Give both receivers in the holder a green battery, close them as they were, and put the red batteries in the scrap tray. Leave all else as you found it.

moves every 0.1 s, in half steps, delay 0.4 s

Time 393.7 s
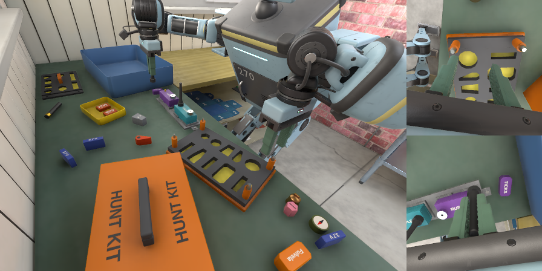C538 R454570442500600500437500578010e449535516 L545570335499600500417499444045e615538310

R524526506501434498500
R514532504500458500500
R504526502498482499500
R502514501500494500500
R500504500500498500500
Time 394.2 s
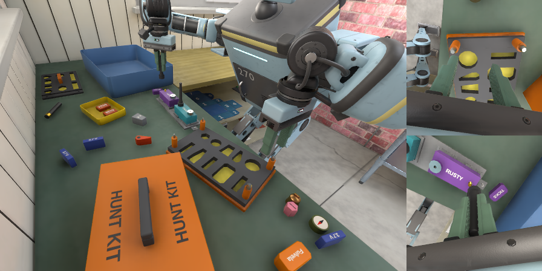C538 R463570445501600500400501509010e449535518 L545570335499600500417499444045e615538310

hold
hold
R500510500500502500500
R500522500
R500526500
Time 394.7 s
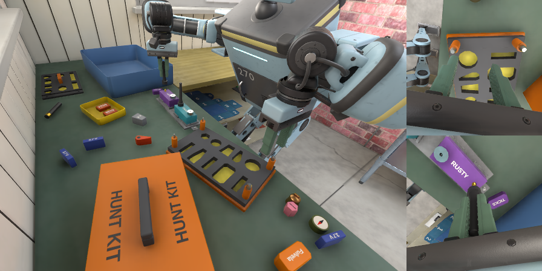C538 R464575445501600500400501495010e450537519 L545570335499600500417499444045e615538310

R500524500
R500522500
R500520500
R500514500
R500514500500508500500
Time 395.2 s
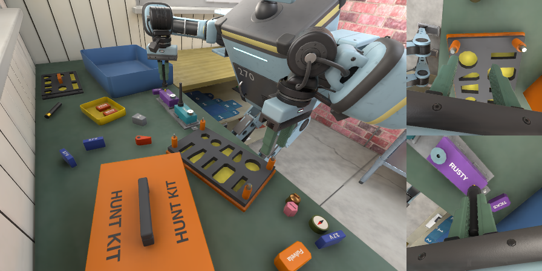C538 R464579445501600500400501496010e450539519 L545570335499600500417499444045e615538310

R500516500500544500500
R500516500501582498500e501500498
R501516498501600498500e500498500
R501516498500602500500
R501516498500602500500
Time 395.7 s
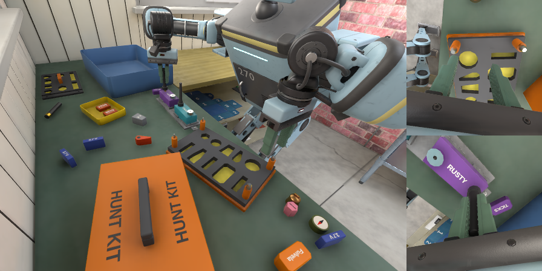C538 R464581445500600499400500503010e450540520 L545570335499600500417499444045e615538310

R499516497498604499500e501502503
R499516497498604499500e501500503
R498516499501604498500e500502504
R498506499501602498500e500498500
R500506500500602500500
